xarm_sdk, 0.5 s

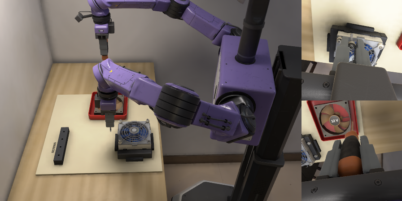R 586 -95 264, -1 1 -100, 24 -97 -1, 30. L 483 192 151, 1 0 -100, 24 -97 0, 13. Camera 196 991 948, 14 -76 -64, -98 -19 2
right.set_servo_cartesian([586.1, -95.2, 264.4, -179.4, 0.5, 13.9])
right.set_gripper_position(269)
left.set_servo_cartesian([483.0, 191.8, 151.0, 179.7, -0.7, 13.8])
left.set_gripper_position(118)

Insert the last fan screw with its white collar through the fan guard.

right.set_servo_cartesian([586.0, -95.2, 264.8, -179.5, 0.4, 13.9])
right.set_gripper_position(183)
left.set_servo_cartesian([349.6, 182.5, 144.5, 179.9, -0.1, 13.8])
left.set_gripper_position(82)
